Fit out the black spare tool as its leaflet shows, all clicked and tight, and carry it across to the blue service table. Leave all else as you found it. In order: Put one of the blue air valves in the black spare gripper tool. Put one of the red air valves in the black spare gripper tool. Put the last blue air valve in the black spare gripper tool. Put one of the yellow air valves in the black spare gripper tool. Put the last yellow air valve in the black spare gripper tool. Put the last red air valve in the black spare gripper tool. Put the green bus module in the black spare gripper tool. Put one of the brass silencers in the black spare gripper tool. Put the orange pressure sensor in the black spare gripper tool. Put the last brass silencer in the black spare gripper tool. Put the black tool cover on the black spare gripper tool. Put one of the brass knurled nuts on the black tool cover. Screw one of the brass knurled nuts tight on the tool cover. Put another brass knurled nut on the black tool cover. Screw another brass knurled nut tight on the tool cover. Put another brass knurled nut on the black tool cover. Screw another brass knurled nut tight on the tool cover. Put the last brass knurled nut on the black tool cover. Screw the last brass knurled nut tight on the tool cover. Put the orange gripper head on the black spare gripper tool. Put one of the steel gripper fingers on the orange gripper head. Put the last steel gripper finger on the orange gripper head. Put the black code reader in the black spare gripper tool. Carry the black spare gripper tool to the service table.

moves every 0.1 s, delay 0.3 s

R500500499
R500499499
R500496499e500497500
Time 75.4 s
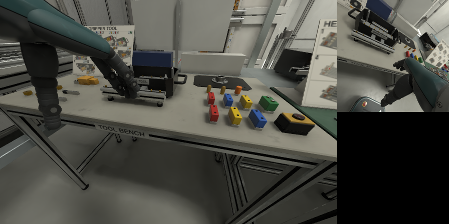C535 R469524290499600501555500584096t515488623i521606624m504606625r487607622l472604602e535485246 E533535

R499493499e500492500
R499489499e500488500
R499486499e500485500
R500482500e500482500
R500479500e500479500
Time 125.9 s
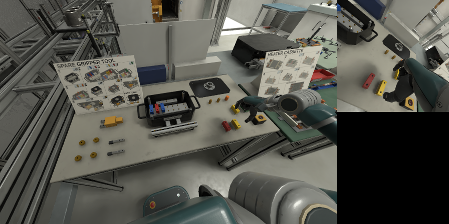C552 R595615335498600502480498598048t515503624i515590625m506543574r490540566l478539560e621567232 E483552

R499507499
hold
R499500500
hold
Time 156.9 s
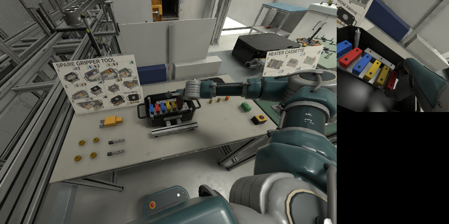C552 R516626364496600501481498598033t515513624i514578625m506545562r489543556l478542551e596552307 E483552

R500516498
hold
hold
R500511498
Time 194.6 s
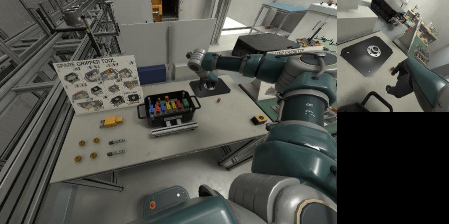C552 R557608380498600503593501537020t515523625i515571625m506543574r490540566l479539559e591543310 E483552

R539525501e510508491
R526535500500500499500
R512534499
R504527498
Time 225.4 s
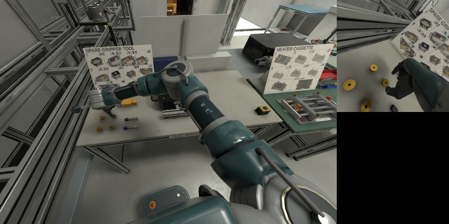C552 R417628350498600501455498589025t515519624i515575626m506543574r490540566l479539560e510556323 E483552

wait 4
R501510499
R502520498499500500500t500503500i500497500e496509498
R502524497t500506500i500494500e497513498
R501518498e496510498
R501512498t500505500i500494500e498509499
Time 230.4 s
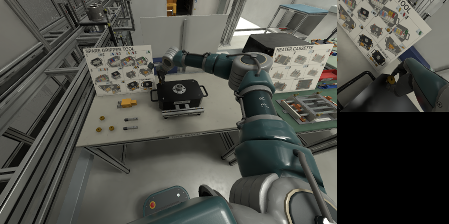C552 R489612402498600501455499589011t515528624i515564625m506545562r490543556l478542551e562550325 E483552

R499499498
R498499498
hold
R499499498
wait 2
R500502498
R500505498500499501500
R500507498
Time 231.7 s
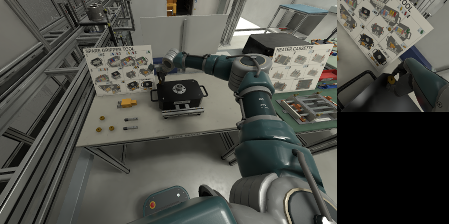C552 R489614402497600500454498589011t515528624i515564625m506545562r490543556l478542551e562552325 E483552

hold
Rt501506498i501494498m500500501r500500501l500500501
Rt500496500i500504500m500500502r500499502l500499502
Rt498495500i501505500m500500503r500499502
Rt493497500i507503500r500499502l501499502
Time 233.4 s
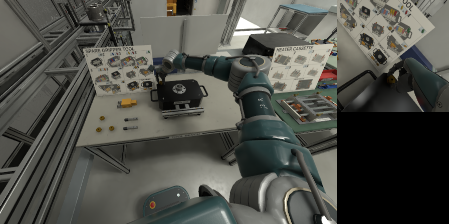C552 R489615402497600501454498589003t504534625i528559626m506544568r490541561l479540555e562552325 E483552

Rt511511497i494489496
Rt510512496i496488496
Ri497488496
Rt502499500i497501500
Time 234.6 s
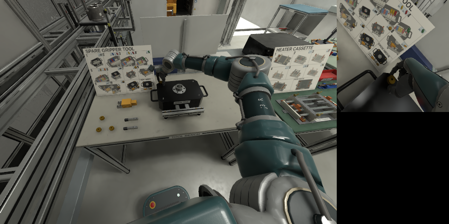C552 R489615402497600501454498589016t507525624i523567626m506545569r490541561l479540555e562552325 E483552

Rt510512499i493488497
Rt511507500
Ri494491497
Rt510507499
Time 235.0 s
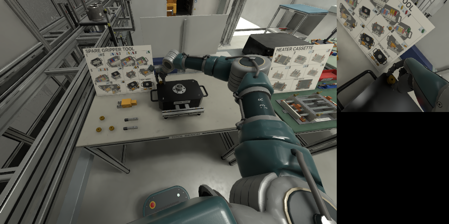C552 R489615402497600500454498589001t501535624i530558625m506545569r490541562l479540555e562552325 E483552

Rt511507498i494491496
Rt511508497i494491496
Rt512509497i494490496
Rt511510497i494490496
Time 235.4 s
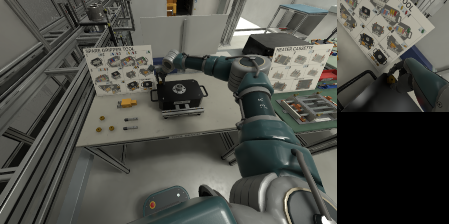C552 R489615402497600501454498589004t504533625i527560626m506545569r490541562l479540555e562552325 E483552

Rt511512497i495489496
Ri496488496
Rt503499500i496500500
Rt501497500i498503500
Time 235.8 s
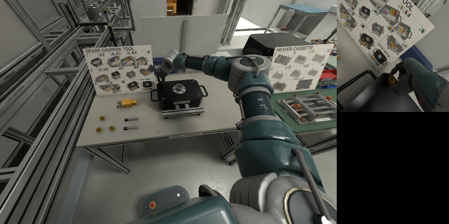C552 R489615402497600501454498589010t511529625i520563626m506545569r490541562l479540555e562552325 E483552

Rt500495499i499504499
Rt498497499i503503499
Rt492499500i508501500
Rt487504500i513497500
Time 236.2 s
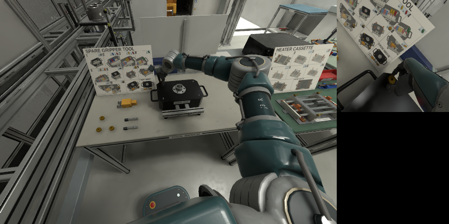C552 R489615402497600501454498589014t514527625i515566626m506545569r490541562l479540555e562552325 E483552

Rt486507500i513493500
Rt492508500i508492500
Rt501510500i500491499
Rt508512499i494488497
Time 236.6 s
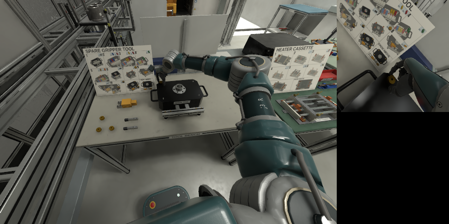C552 R489615402497600500454498589014t504526625i526566625m506545569r490541562l479540555e562552325 E483552

Rt510512498i493488496
Rt510507499i494491497
Rt511506499
Rt511507499i494491497
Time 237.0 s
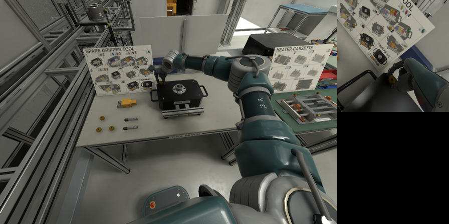C552 R489615402497600500454498589001t501535624i529558625m506545569r490541562l479540555e562552325 E483552

Rt511508498i494491496
Rt512509497i494491496
Ri494490496
Rt511511496i495489496
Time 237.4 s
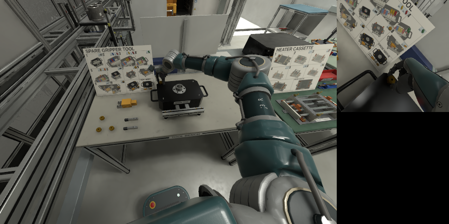C552 R489615402497600501454498589005t504532625i526560626m506545569r490541562l479540555e562552325 E483552

Ri496488496
Rt508513496
Rt502498500i498502500
Rt501496500i499505500
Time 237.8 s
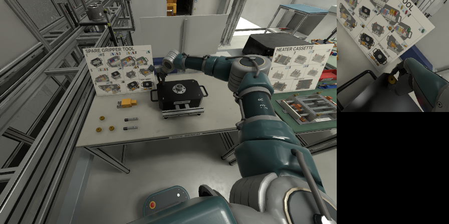C552 R489615402497600501454498589010t512529625i518564626m506545569r490541562l479540555e562552325 E483552

Rt499496500i500504500
Rt494498500i505502500
Rt488502500i511498500
Rt486506500i514494500
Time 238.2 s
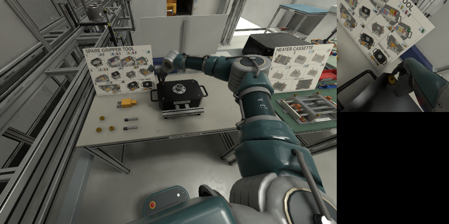C552 R489615402497600501454498589015t515526624i516567626m506545569r490541562l479540555e562552325 E483552

Rt489508500i510492500
Rt497509500i503492499
Rt505511499i496489498
Rt510512498i493488496
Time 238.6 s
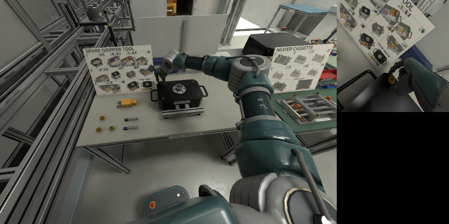C552 R489615402497600501454498589011t501528625i529564626m506545569r490541562l479540555e562552325 E483552

Rt511507499i494490497
hold
Rt511507499i495491497
Rt511508498i494491496
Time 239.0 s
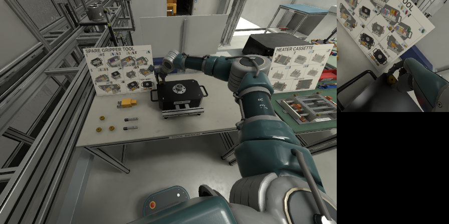C552 R489615402497600500454498589001t501536624i529558626m506545569r490541562l479540555e562552325 E483552

Rt511508498i493491496
Rt512509497i493490496
Rt512510497i494489496
Rt510512496i495488496
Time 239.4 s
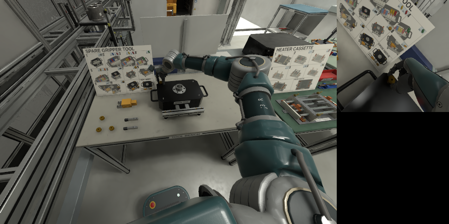C552 R489615402497600501454498589006t505532625i526561626m506545569r490541562l479540555e562552325 E483552

Rt509513496
Rt502499499i497501499
Rt501496500i499504500
Rt500496500i500504500
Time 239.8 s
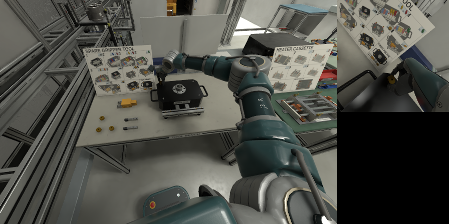C552 R489615402497600501454498589010t513529625i517564626m506545569r490541562l479540555e562552325 E483552

Rt497497500i503503500
Rt491500500i509500500
Rt486505500i513495500
Rt487508500i513493500
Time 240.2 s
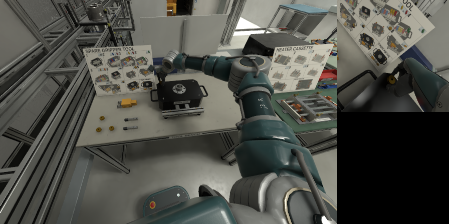C552 R489615402497600501454498589016t514525625i516568626m506545569r490541562l479540555e562552325 E483552

Rt493508499i506492499
Rt502510499i498490498
Rt509512499i494488497
Rt510511499i493488497
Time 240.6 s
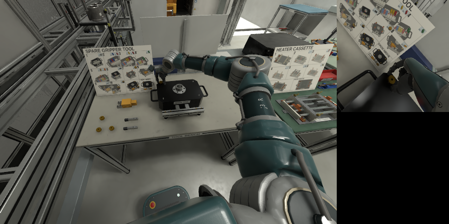C552 R489615402497600500454498589009t499530625i531563626m506545569r490541562l479540555e562552325 E483552

Rt511507500i495491497
Ri494491496
Rt511507498i494491496
Rt511508498i493491496
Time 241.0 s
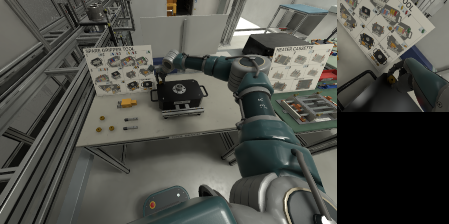C552 R488615402497600501454498589001t501535624i528559626m506545569r490541562l479540555e562552325 E483552

Rt512509497i494490496
Rt511510497i494489496
Rt511511496i495489496
Ri496488496
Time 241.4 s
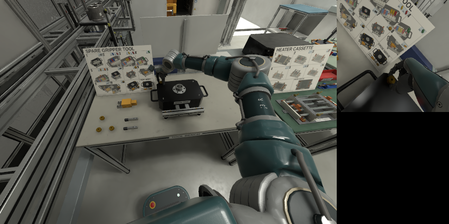C552 R489615402497600501454498589007t506531625i523562626m506545569r490541562l479540555e562552325 E483552

Rt508513496
Rt502498500i499502500
Rt500495500i500505500
Rt498496500i502504500
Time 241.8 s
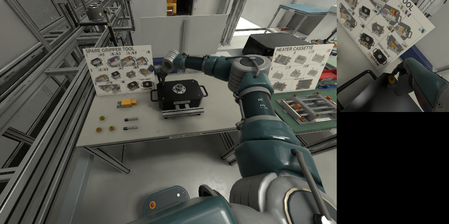C552 R489615402497600501454498589010t514529625i516564626m506545569r490541562l479540555e562552325 E483552

Rt493498500i507501500
Rt487503500i512497500
Rt485507500i513494500
Rt490508499i509493499
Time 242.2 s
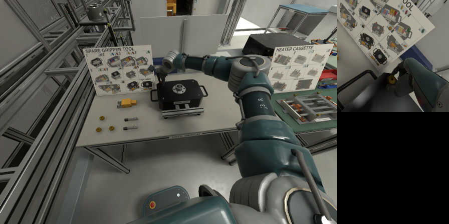C552 R489615402497600500454498589017t514525625i517568626m506545569r490541562l479540555e562552325 E483552

Rt499509499i502491499
Rt507511499i495489498
Rt510512499i493487497
Rt511507500i494491497
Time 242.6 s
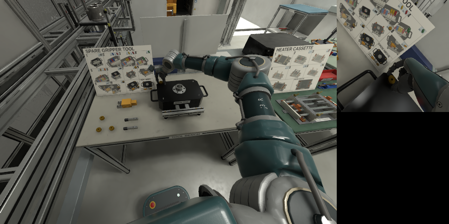C552 R489615402497600500454498589007t499531624i531561625m506545569r490541562l479540555e562552325 E483552

hold
Rt511507499i494492496
Rt511508498i494491496
Rt511508497i493491496
